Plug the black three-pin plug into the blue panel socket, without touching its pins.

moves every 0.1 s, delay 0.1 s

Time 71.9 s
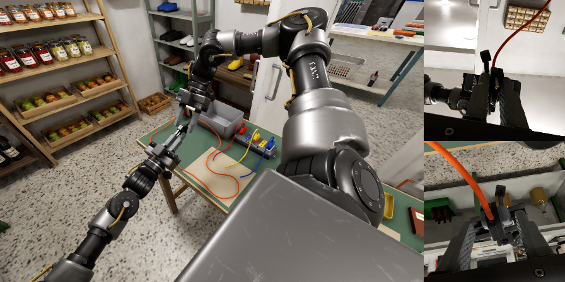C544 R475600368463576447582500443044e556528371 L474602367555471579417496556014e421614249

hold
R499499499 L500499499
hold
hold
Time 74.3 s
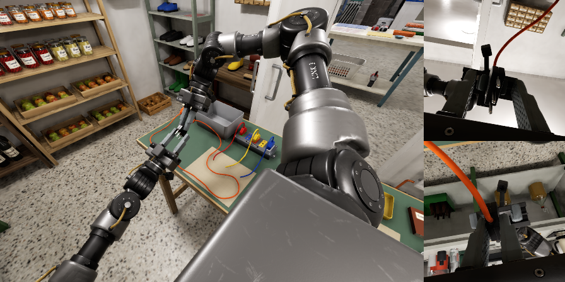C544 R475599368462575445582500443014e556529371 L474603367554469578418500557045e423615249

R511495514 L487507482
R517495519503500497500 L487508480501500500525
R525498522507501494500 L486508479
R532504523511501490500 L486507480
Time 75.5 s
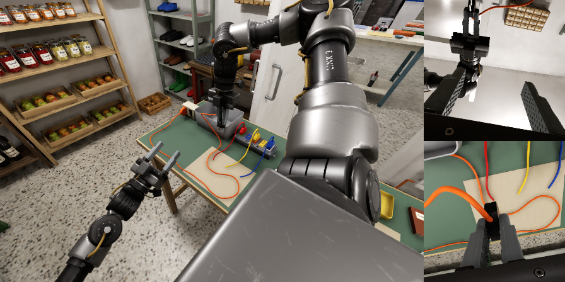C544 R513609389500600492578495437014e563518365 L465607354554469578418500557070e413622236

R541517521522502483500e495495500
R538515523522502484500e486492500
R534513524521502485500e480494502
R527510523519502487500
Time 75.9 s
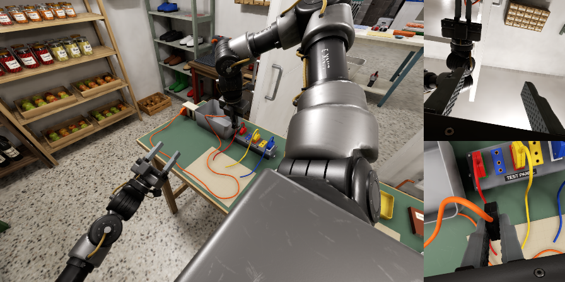C544 R530616398524594523574497433014e559515365 L465608354554469578418500557070e413622236

R521507520515501490500
R515506516511501493500
R511505511
R506503507
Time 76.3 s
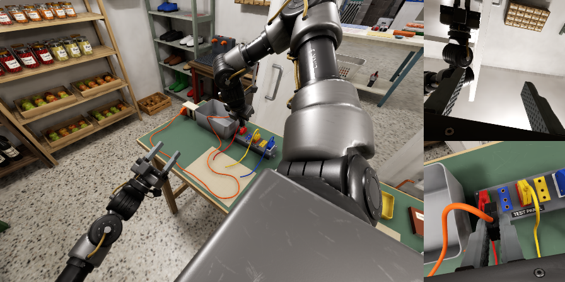C544 R537619404534587536573500431014e555516367 L465608354554469578418500557070e413622236

R503501503
hold
hold
hold
hold
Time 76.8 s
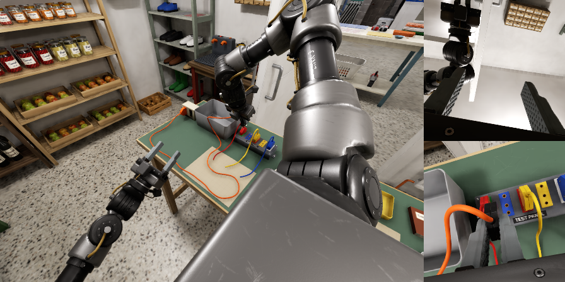C544 R538619406534586537573500431014e555517367 L465608354554469578418500557070e413622236

R508505502500499500500
R516512504501498499500
R522522505501497499500
R522528506
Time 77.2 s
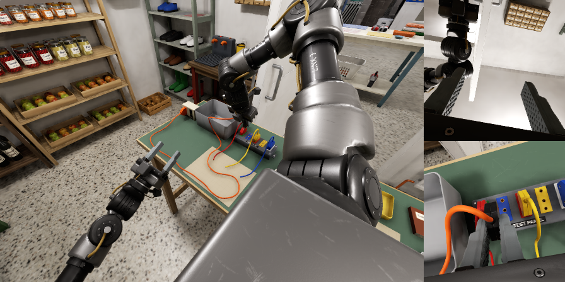C544 R543624407534586538574500433014e559521368 L465607354554469578418500557070e413622236

R516528504501498500500
R508523502
R502515500
R500510499
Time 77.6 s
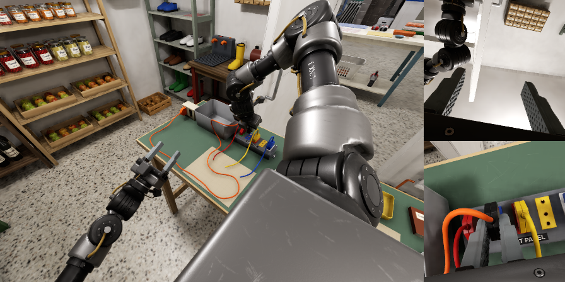C544 R547633408534586539576500435014e561526369 L465608354554469578418500557070e413622236

R499508499
R500508500
R500509500
R500508500
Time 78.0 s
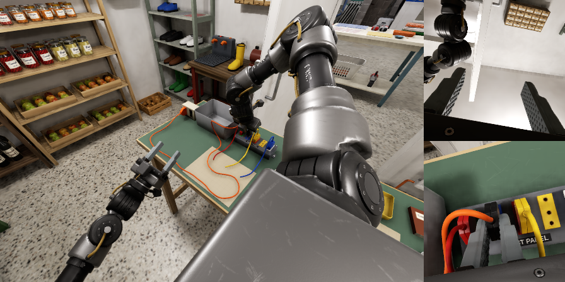C544 R547636408534586539576500435014e560529370 L465608354554469578418500557070e413622236

R500506499
hold
hold
hold
R500507500
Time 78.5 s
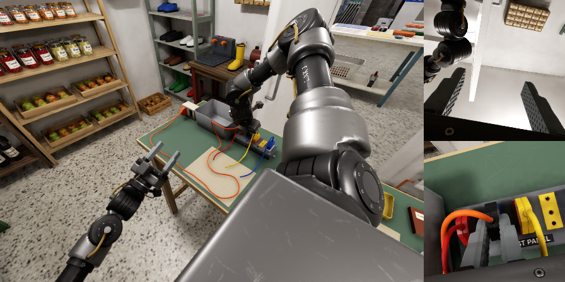C544 R547638409534585540576501435014e559530371 L465608354554469578418500557070e413622236

R501511500498500501500
R501514500
R501514500
R501515501
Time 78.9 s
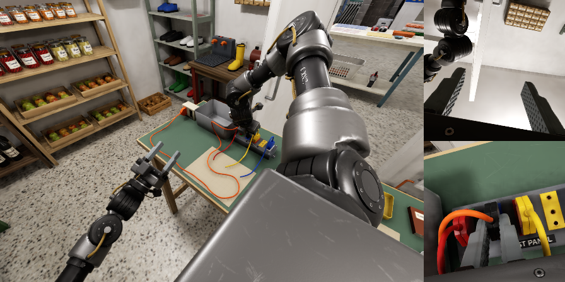C544 R547640409534585540576501435014e558532373 L465607354554469578418500557070e414623237

R502515501
hold
R502513501
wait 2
R501508500
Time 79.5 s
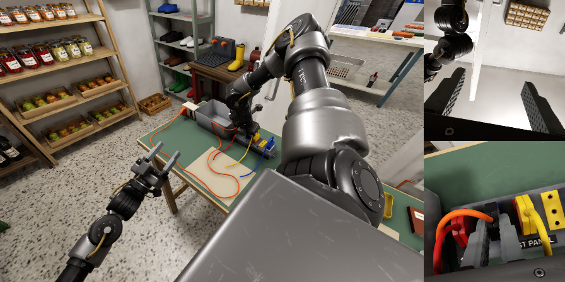C543 R547641410534585540576501435014e558532373 L465607354554469578418500557070e414623237

R501503500
R500500499498500500500
R500497499499500500500
hold
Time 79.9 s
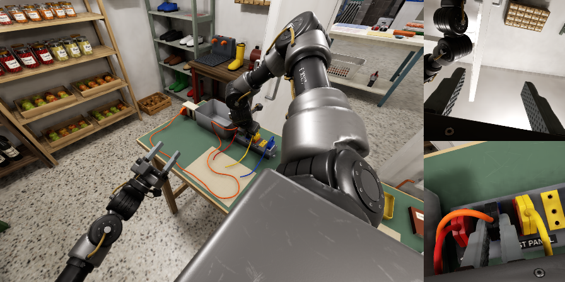C544 R547641408534585540575500434014e558531371 L465607354554469578418500557070e413622236

R499496499
hold
hold
R500498499
R500499499500500500512
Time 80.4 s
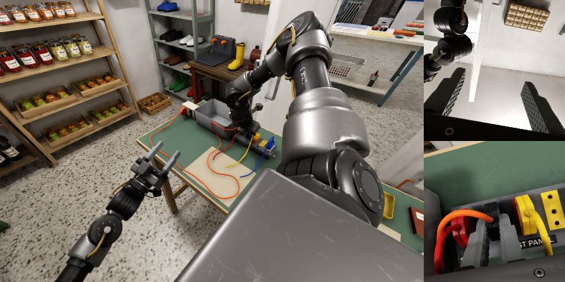C544 R547641408534586539576500434014e558531371 L465607354554469578418500557070e413622236

R500500499
hold
hold
R499498498
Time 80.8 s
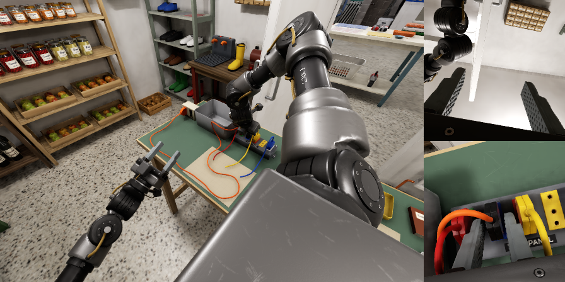C544 R547641408534586539576500434026e558531372 L465607354554469578418500557070e413622236

R495488494
R491475489
R485459483
R482448479500500500540
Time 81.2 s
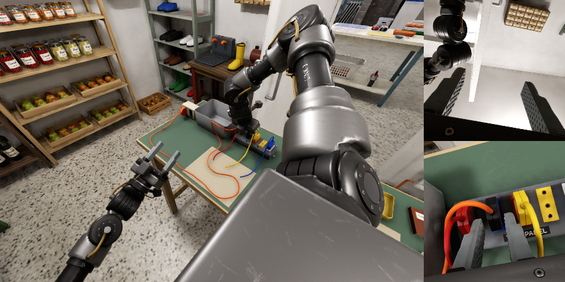C544 R545634405533586539576500435026e558528370 L465608354554469578418500557070e413622236

R481441478500500500540
R484442480500500499540e490452480
R488452485499500499540e490457480
R492465489499501499527
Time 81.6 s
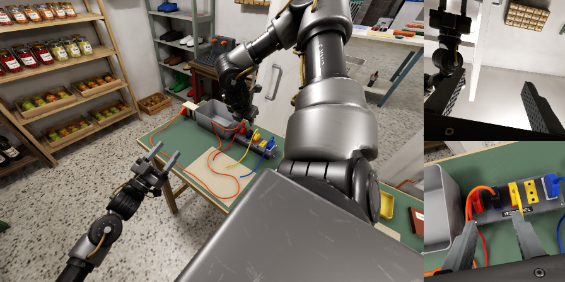C544 R538612398533585540576501435050e557513364 L465608354554469578418500557070e413622236

R495482494
R498493498500500500500
hold
hold
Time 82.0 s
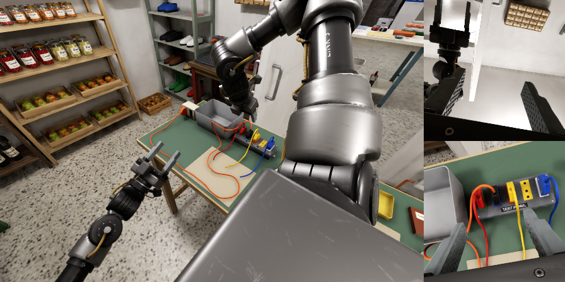C544 R536605395534586539576500435070e555504360 L465608354554469578418500557070e413622236

hold
R500500500
hold
hold
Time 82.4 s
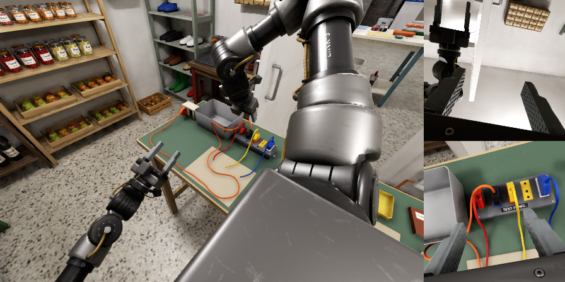C544 R536605396534586539576500435070e556504360 L465607354554469578418500557070e413622236

hold
hold
hold
hold
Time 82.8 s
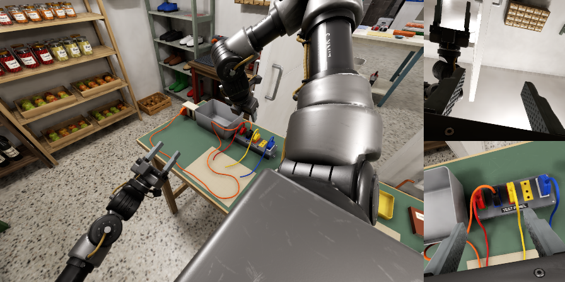C544 R536605396534586539576500435070e556504360 L465608354554469578418500557070e413622236

hold
hold
hold
hold
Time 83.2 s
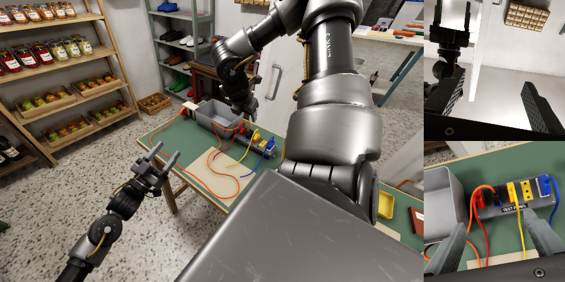C544 R536605396534586539576500435070e556504360 L465608354554469578418500557070e413622236

done
